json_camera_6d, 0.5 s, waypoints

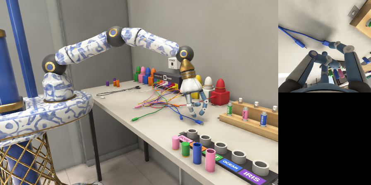R 239 87 843, 19 98 2, 42 -6 -91, 30, tips 0 28 102, 18 11 146, -18 10 146. Base. Camera 360, -7 -96 -26
{"arm": {"position": [0.239, 0.087, 0.843], "rotation": [0.890, -0.177, 0.421, 0.417, -0.062, -0.907], "gripper": 0.030, "thumb": [0.000, 0.028, 0.102], "index": [0.018, 0.011, 0.146], "middle": [-0.018, 0.010, 0.146]}, "base": [0.000, 0.000, 0.000]}

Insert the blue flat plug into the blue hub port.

{"arm": {"position": [0.244, 0.114, 0.850], "rotation": [0.889, -0.178, 0.421, 0.417, -0.063, -0.907], "gripper": 0.031, "thumb": [0.000, 0.028, 0.102], "index": [0.018, 0.011, 0.147], "middle": [-0.018, 0.010, 0.146]}, "base": [0.000, 0.000, 0.000]}
